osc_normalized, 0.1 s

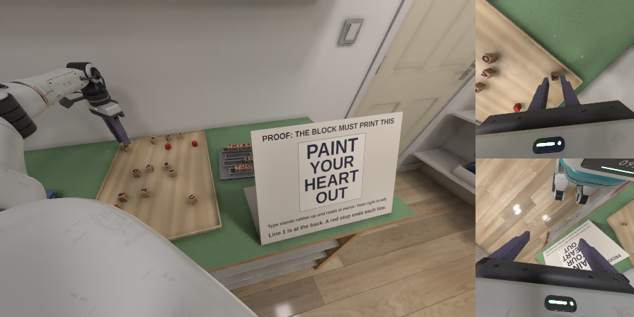R 343 -146 377, 0 0 -100, 0 100 0, 128. L 331 752 59, 0 1 -100, -9 100 1, 31. Base. Head 34 43. Camera 139 46 465, 61 41 -68, 56 -83 0

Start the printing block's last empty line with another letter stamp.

[0.000, 0.000, 0.000, 0.000, 0.000, 0.000, -1.00, -0.002, -0.001, -0.005, 0.000, 0.000, 0.000, 0.52, 0.000, 0.000, 0.000, 0.000, 0.000]
